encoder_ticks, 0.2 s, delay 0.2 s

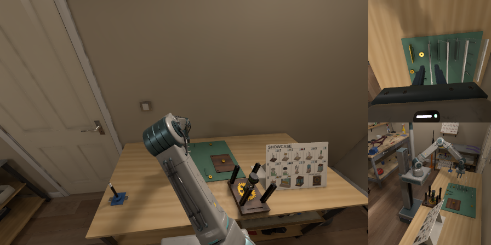R joints -43 46 -48 94 40 58 69, 598 102 191, 0 1 -100, 100 4 0, 25. Torso joints 599. Base. Camera 12 142 810, 83 -7 -55, -9 -100 0
1563,2575,1498,3116,2502,2712,2833,25,599,0,0,2048

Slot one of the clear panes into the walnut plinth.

1583,2612,1531,3122,2530,2668,2815,25,599,0,0,2048
